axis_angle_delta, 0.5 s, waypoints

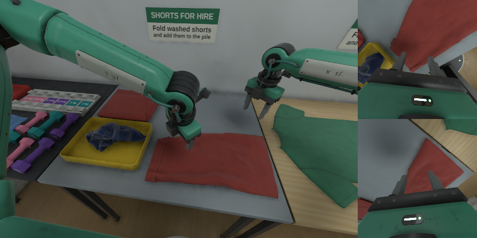R 620 -215 967, -2 1 -100, -74 -67 1, 60. L 445 44 964, 20 -2 -98, -73 -67 -14, 60. Base. Head 9 43. Camera 137 12 1343, 72 11 -69, 15 -99 0

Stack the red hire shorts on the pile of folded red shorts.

right position: -0.5 7.3 -5.4; rotation: 0.04 0.09 1.00 33.3
left position: -2.9 -9.9 -5.0; rotation: -0.24 -0.18 0.95 33.7
base: 0.0 0.0 0.0
